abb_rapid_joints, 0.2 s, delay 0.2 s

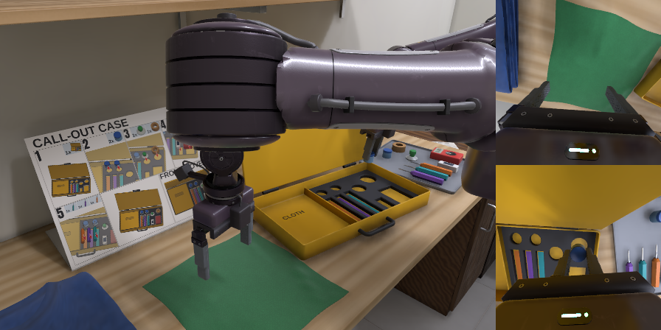R joints 94 80 -115 109 -63 -12 129, 425 -399 879, 15 -4 -99, -22 -98 0, 29. L joints 99 51 -115 105 -71 1 143, 454 244 905, 0 0 -100, 0 -100 0, 110. Torso joints 761. Base. Camera 81 683 1365, 53 -72 -44, -80 -59 0
T_ROB_R: MoveAbsJ [94.5,79.7,-114.8,108.7,-63.2,-11.8,129.3], vmax, fine, tool0;
T_ROB_R: g_MoveTo 29.0;
T_ROB_L: MoveAbsJ [98.9,51.2,-115.3,105.4,-70.8,0.6,143.1], vmax, fine, tool0;
T_ROB_L: g_MoveTo 110.0;
Set_torso [760.9];
Set_base [0.0,0.0,0.0];

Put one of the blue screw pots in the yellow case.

T_ROB_R: MoveAbsJ [93.2,59.2,-114.0,106.6,-64.7,-12.8,153.0], vmax, fine, tool0;
T_ROB_R: g_MoveTo 25.0;
T_ROB_L: MoveAbsJ [99.1,51.4,-115.2,105.7,-71.0,0.7,143.2], vmax, fine, tool0;
Set_torso [759.0];
Set_base [0.0,-0.1,0.0];
